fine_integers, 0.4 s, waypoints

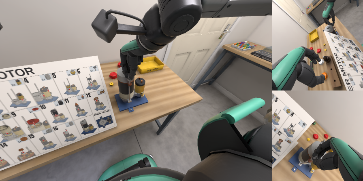R 376 -123 215, -1 1 -100, 99 15 -1, 0, tips 14 40 125, 24 55 125, 6 54 125, -10 43 56, -22 42 51. L 494 211 338, 1 0 -100, -18 98 0, 41, tips 15 -19 124, 24 -75 126, 6 -75 126, -10 -40 66, -21 -39 59. Base. Camera 137 -34 421, 60 -29 -75, -39 -92 5
37634,-12349,21520,-20391,-23745,-41,0,1372,3979,12479,2431,5537,12534,648,5390,12464,-1006,4278,5593,-2184,4152,5109,49445,21141,33779,-2874,31174,47,4107,1502,-1895,12423,2369,-7501,12560,624,-7503,12555,-981,-4042,6620,-2097,-3916,5925,0,0,0

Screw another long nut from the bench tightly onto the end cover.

37770,-12100,21587,-29093,-11706,123,0,1733,5266,12053,2251,4845,12251,621,5060,12358,-1012,4334,5558,-2125,4079,5136,49477,21249,33741,-2876,31174,28,4096,1500,-1871,12422,2359,-7526,12557,621,-7531,12550,-987,-4060,6626,-2151,-3949,5887,-12,-10,-2
